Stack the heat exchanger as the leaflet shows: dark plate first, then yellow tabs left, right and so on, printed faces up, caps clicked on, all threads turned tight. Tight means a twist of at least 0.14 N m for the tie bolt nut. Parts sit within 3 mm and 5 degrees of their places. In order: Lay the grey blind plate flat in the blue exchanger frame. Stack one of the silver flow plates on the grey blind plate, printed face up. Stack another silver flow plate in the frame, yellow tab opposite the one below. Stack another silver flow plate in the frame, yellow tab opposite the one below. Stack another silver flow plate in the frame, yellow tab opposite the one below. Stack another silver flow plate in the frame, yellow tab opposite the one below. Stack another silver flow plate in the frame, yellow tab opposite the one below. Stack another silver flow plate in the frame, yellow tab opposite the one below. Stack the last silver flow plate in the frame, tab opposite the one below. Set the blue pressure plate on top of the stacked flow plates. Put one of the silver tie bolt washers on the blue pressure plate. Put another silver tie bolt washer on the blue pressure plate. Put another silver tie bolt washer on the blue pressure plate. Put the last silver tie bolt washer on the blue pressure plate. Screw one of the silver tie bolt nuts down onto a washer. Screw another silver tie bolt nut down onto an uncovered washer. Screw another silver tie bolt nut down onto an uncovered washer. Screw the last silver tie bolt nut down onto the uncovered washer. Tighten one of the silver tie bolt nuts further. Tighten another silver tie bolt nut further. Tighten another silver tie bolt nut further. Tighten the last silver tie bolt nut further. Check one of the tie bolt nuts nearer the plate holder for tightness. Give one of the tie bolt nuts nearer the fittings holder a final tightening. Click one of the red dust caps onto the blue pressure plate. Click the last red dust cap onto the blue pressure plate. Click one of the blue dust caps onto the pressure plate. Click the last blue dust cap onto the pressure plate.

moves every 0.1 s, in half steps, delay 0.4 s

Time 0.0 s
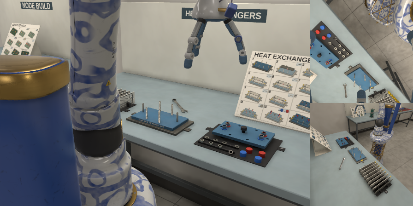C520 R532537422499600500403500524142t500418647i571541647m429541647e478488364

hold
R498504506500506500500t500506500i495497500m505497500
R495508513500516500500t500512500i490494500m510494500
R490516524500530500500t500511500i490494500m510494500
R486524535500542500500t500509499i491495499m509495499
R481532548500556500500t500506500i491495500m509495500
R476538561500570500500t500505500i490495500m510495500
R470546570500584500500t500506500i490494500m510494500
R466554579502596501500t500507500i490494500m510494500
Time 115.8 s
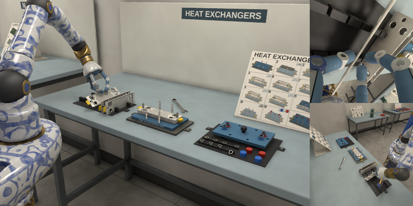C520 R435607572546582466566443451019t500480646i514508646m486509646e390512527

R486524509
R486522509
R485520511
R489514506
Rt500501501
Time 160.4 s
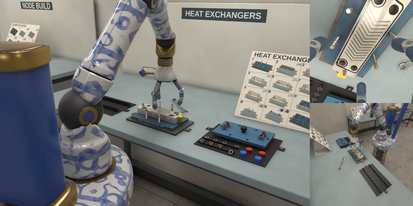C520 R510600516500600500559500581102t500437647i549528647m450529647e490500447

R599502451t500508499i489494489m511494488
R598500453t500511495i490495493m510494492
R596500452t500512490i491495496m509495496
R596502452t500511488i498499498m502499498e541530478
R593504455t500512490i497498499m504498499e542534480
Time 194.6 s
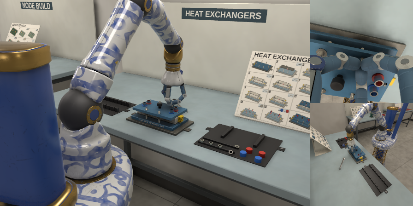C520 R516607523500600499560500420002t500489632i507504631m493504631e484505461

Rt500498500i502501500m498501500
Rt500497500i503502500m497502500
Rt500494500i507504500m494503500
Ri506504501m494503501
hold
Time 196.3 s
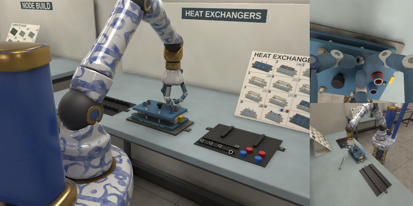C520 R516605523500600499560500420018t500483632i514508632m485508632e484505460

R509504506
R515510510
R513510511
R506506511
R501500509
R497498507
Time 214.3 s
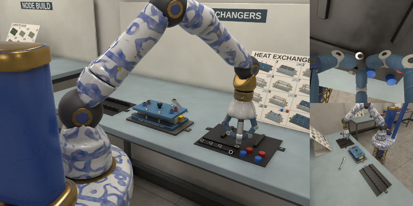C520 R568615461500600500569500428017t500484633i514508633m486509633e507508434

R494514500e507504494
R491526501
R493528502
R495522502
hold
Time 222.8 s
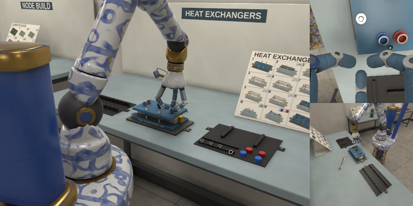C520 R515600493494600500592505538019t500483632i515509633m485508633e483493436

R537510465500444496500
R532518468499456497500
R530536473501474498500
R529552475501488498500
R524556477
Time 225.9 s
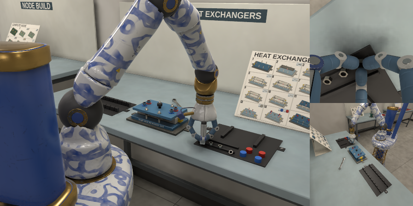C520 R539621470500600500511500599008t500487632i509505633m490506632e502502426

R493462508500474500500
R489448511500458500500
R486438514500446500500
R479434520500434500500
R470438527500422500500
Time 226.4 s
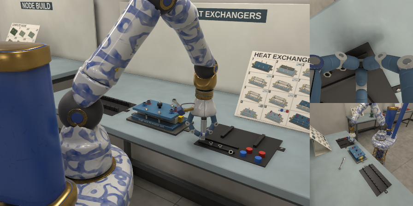C520 R538616471500600500503500600007t500488633i509506633m490506633e500500425

R459462538500408500500
R449486547501398498500e508504497
R445500551500394500500e518510498
R444500553502394501500e522514504
R443500553502392501500e525516508
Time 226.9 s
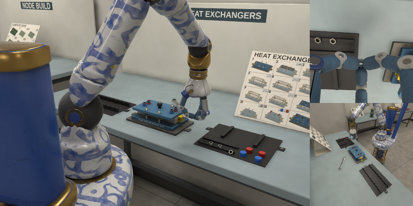C520 R533600476500600500446500584007t500488633i509506633m490506633e492495421

R443500551502394501500e528518511
R446500550502396501500e531522514
R449500548503402499500e532524517
R453500542503412499500e531524519
R460502536500426500500e527524519
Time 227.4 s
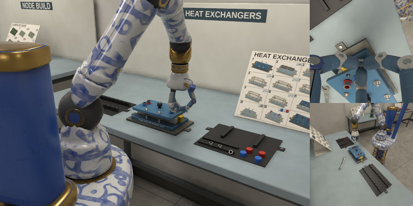C520 R518600490500600500400500501007t500488633i509506633m490506633e496498422

R467512528500440500500e526526521
R473522524502452501500
R483522517502466501500
R489516511502478501500
R494508504500490500500
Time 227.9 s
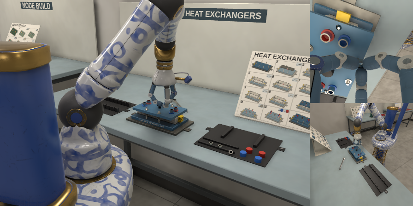C520 R506600501500600500431500428007t500488633i509506633m490506633e504504427

R497502501500496500500t500504496i496497497m504496496
hold
R500500500
hold
hold
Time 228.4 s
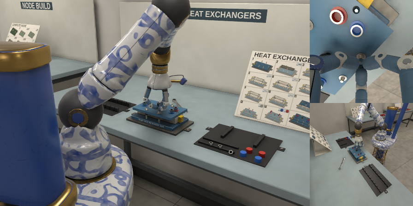C520 R502605505500600500449500414007t500488633i509506633m490506633e508509431

R503506499
R503512499
R503514499
R500512500
R500506500
hold
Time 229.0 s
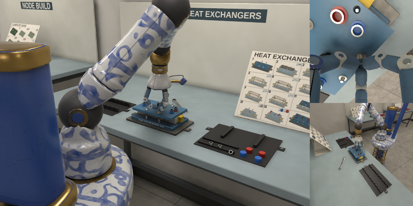C520 R502605505500600500450500414008t500488632i509505633m490506632e508509431

hold
R500502500500522500500
R500502500500548500500
R500502500498580499500
R500502500497604501500
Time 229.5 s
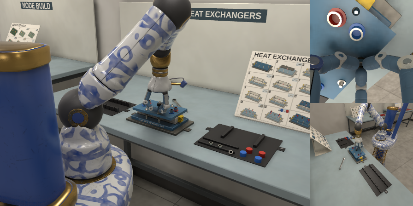C520 R503607505500600500450500414008t500488632i509505632m489506632e509510432

R502502501499616502500t500504498i497497498
R502502501499618502500
R502502501497618501500e465480518
R502502501497618501500
R502504501497618501500
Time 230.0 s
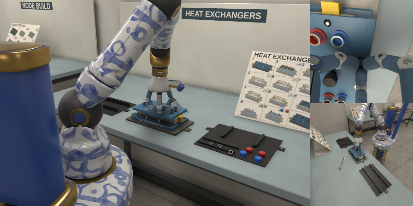C520 R503607505500600500408500461008t500488631i509506632m489506632e503505434

R502504501497618501500
R502504501497618501500e472490517
R502504501498618499500
R502504501498620499500
R502504501499618502500
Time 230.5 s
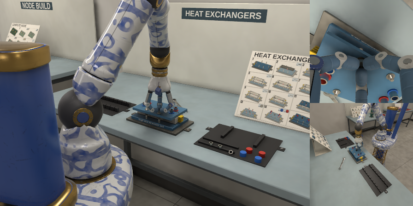C520 R502607505500600500416500555008t500488631i510506632m489506632e493499439

R503504499499618502500
R503504499497618501500e482496512
R503504499497618501500
R503504499498618499500
R503504499498618499500
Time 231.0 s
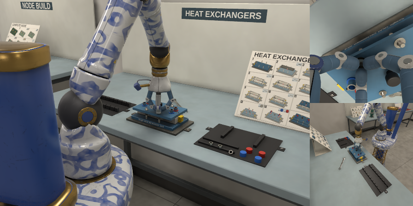C520 R502607505500600500520500598008t500488631i510506632m490506632e485496443

R503504499500620500500
R503504499500618500500e486498509
R501504498500618500500
R501504498499618502500
R500504500499620502500
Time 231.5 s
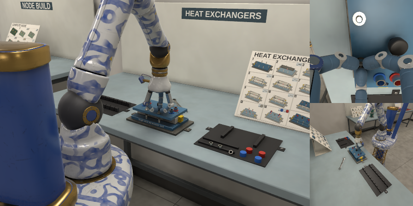C520 R503607505500600500596500528008t500487632i510505632m490506632e479495446

R502504501497618501500
R502504501498618499500
R502504501500618500500e486502507
R502504501500614500500
R502504501500592500500
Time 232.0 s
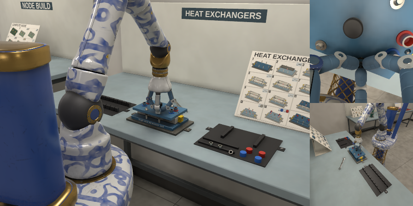C520 R502607505499600500569501428008t500487632i510505632m489505632e474494449

R502504501498570499500
R502504501500560500500
R502504501500556500500e478502517
R502504501500538500500
hold
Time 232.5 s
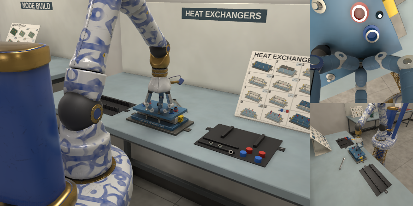C520 R502607505500600501486501401008t500488632i509505632m489506632e469494451

hold
R502500501
hold
hold
hold
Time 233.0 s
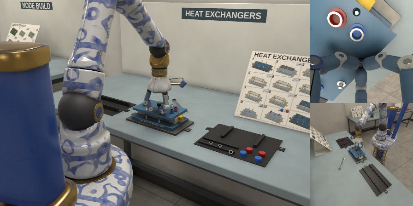C520 R502607505500600501450501413008t500488632i509506632m489506632e466494453

R500500500
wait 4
R502502501500498500500t500502498i499498499m503498498
R504502501500490500500t500501500i500499500m501500500
R504502501500468500500t500499500i501500500m499500500
R502502501500442500500t500498500i502501500m499501500
R500502500500414500500t500497500m498501500
R500500500500394500500
R500498500500386500500i501501500
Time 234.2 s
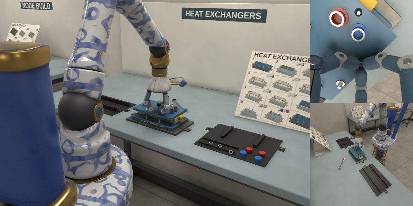C520 R502607505500600501453501412008t500488632i509505632m489506632e466494453

R500498500500386500500i502501500
R498498499500384500500
R498498499500384500500t500499501
R500500500500384500500
R500500500502386501500
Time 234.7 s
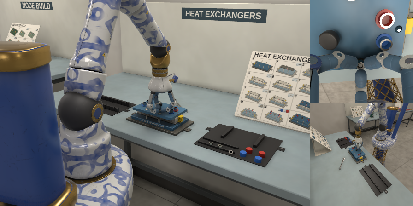C520 R503607505500600500540500409013t500485632i511507632m486507632e469494451

R500500500502386501500
R500498500500384500500e522502487
R500498500500384500500
R500500500502386501500
R500500500502384501500
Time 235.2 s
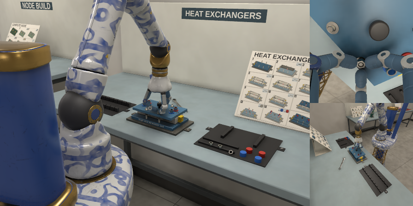C520 R502607505500600500600500492015t500485632i513507632m486507632e473494449

R500500500501384498500
R500500500501386498500
R497500501500386500500
R500500500500384500500
R500500500502384501500e529506486
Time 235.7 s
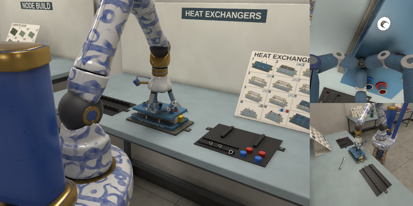C520 R503607505500600500555500584015t500485632i513507632m486507632e478495446

R500500500502384501500
R500500500501384498500
R500500500501386498500
R500500500503386499500
R500500500502386501500
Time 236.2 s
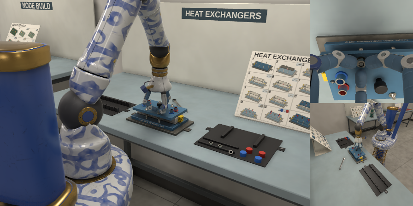C520 R502607505500600500453500588015t500485632i513507632m486507632e484496443

R500500500500384500500e537516482
R500500500501384498500
R501500498503386499500
R500502500503384499500
R500502500503394499500
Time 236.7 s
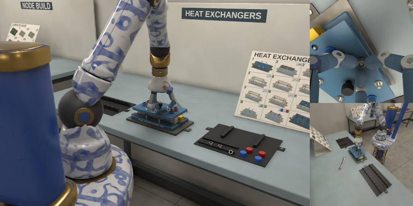C520 R502607505500600500400500501015t500485632i513507632m486507632e491498439

R500502500500432500500
hold
hold
hold
R500500500500502500500t500505500i496498500m504498500
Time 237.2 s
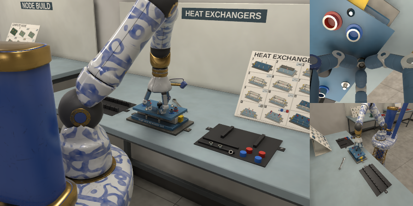C520 R503608505500600500446500416015t500485632i513507632m486507632e501503435

R500500500500504500500
R500498500500510500500t500505500i496498500
R500498500500516500500t500500499i499500500m501500500
R500500500500536500500t500502498i497498498m503499498
R500502500500558500500t500503497i496497496m504498496
R500502500499584502500t500503498i495498496e477486510
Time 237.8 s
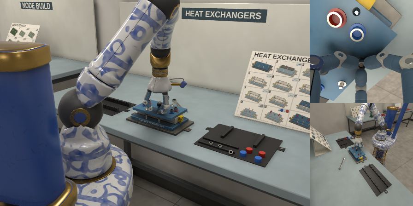C520 R503608505500600500449500414009t500488633i511506633m488506632e502504435

R500502500499604502500i494497496m505497496
R498502499497612501500t500503498m506496496
R497500501497616501500t500504498i494496495m507496496
R499500502497616501500i493496495
R499502502498614499500t500505497i493495494m508496495e473490515
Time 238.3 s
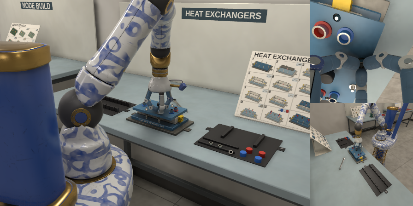C520 R503608505500600500417500444008t500488632i510506632m489507632e498502436

R499502502498614499500
R500502500499614502500
R502502501499614502500
R502502501497614501500
R502502501497614501500
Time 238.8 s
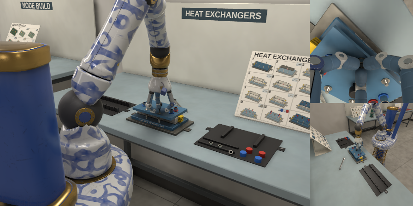C520 R502607505500600500411500545008t500488632i510506632m489505632e489497441

R500502500498614499500
R500502500498616499500
R502502501500614500500e488498508
R502502501499614502500
R502504501499616502500
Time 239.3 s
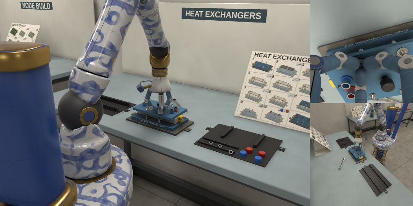C520 R502607505500600500496500600008t500488632i510506632m489505632e482496445

R500504500500614500500
R501502498500614500500
R501502498497614501500
R501502498497614501500
R500502500500614500500
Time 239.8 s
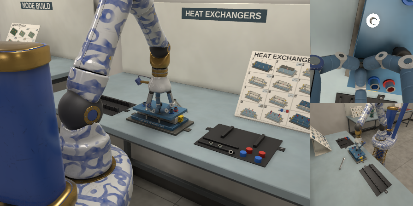C520 R502607505500600500586501552008t500488632i510506632m489505632e477495447

R500504500500616500500
R501504498498614499500e488502508
R501502498498614499500
R501502498500614500500
R500504500500614500500
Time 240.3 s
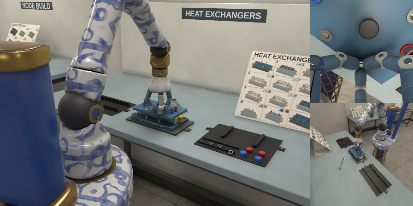C520 R502607505499600500587501450008t500488632i510506632m489505632e472494450

R500504500499616502500t500505498m508498495
R500502500499606502500
R500502500498568499500
hold
hold
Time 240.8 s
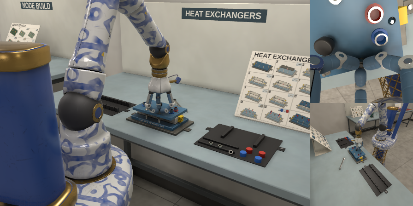C520 R502608505500600501499501400008t500488632i510506632m489505632e467494452

hold
R501502498500496500500t500502499i496497497m504499498
R501502498500488500500t500499500i499500500m501500500
R501502498500466500500i501500500m499501500
R500502500499440502500t500498500i502501500m498501500
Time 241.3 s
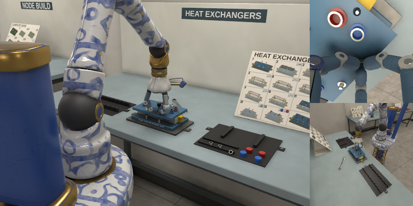C520 R502608505500600500449500414008t500489632i510506632m489506632e464495454

R500500500500414500500t500498500i503501500
R500498500500394500500i502501500
R500498500500386500500
R500498500500384500500t500499500m500501500
R500498500500384500500
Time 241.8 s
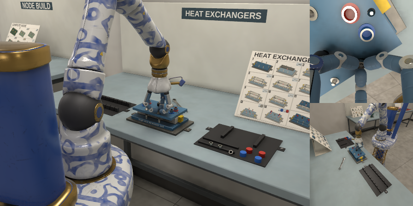C520 R502608505500600500479500402010t500487632i511507632m488506632e466495453

R500498500500386500500t500499501i501500501
R500500500500386500500m500501501
R500500500502384501500
R500500500502384501500
R500498500500386500500e522500487
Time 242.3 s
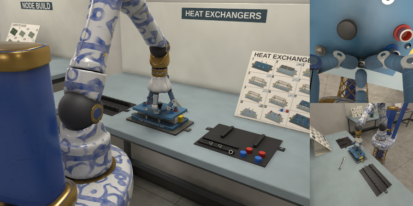C520 R502607505500600500575500434013t500485632i512507632m487507632e470494451

R500498500500386500500
R500500500502384501500
R500500500502384501500
R500500500501384498500
R500500500501386498500
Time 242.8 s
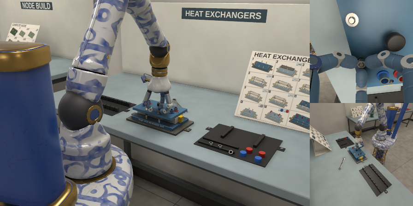C520 R502607505500600499594500534014t500485633i513507633m487508633e474494448

R500500500500386500500
R500500500500386500500
R500500500502384501500
R500500500502384501500e528506483
R500500500501384498500
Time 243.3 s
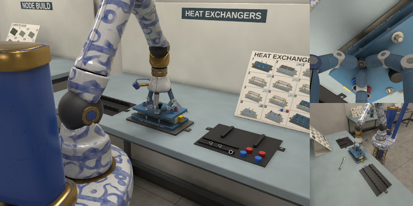C520 R502607505500600500515500599014t500485633i513507633m487508633e479495446

R500500500501384498500
R498500499500384500500
R500500500502384501500m499500500
R502500501503384499500
R500500500503386499500e537516482
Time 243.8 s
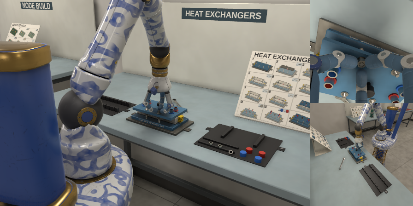C520 R503607505500600500420500561014t500485633i513507633m487508633e486496442

R500500500501386498500
R501502498501386498500
R500502500502392501500
R500502500502432501500
hold
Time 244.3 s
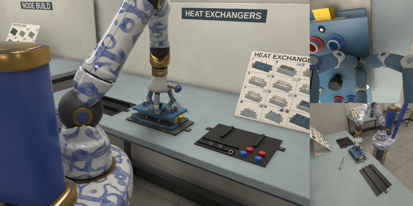C520 R503607505500600500409500459014t500485633i513507633m486508633e494500438

R498500499500496500500
hold
hold
R500500500500504500500t500503500i497499500m503499500
R500500500500506500500t500505500i495498500m505498500
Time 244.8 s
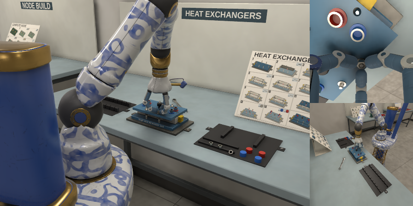C520 R503608505500600500450500413014t500485633i513507633m486508633e501503435

R500500500500510500500t500505500i495497500
R500500500500516500500t500502500i495497500m502499500
R500500500500534500500t500502498i497498497m503498497
R500502500499558502500t500503496i495497495m505496495
R500502500497586501500t500503497
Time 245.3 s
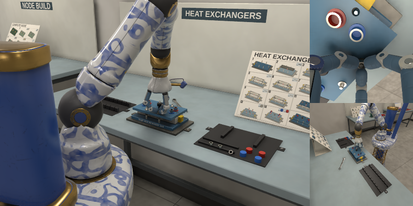C520 R503608505500600500448500415009t500488633i511506633m489507633e501503435

R499500502497604501500m505497497
R499500502498612499500t500504498i495497496m506497496
R500500500498614499500
R500502500499616502500t500504498i493496495m507496496e473490513
R500502500499616502500
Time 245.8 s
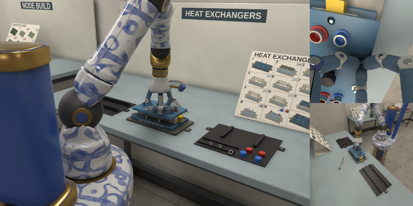C520 R503608505500600500412500453008t500488632i510506633m489506632e496501437

R500502500497614501500t500505497i492495494m508496495
R499502502497614501500
R500502500497614501500
R500502500498614499500
R500502500500616500500
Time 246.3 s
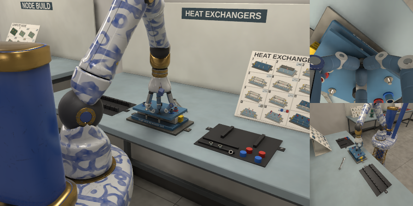C520 R502608505500600500416500554008t500489632i510506633m489506632e488497441

R500502500500614500500e486498509
R500502500499614502500
R500502500499616502500
R500502500499616502500
R500504500497614501500
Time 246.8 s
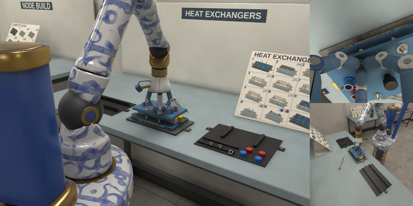C520 R502608505500600500506500600008t500488632i510506633m490506632e480495445

R500504500497614501500
R500504500500614500500
R500502500500616500500
R500502500500614500500
R500504500498614499500
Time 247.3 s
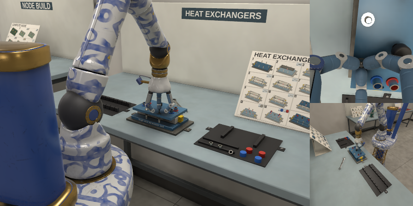C520 R502608505500600500590500543008t500488632i510506633m490506632e476495448

R500504500500614500500e488502508
R500502500499614502500
R501502498499614502500
R500504500498616499500
R500504500498614499500
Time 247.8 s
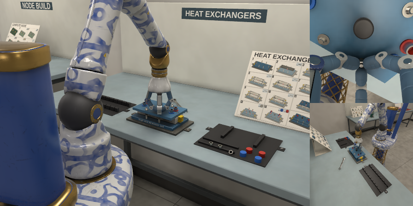C520 R502608505500600500581500441008t500488632i510506632m489506632e470494451

R500502500500614500500
R500504500500608500500
R500502500500568500500
hold
hold
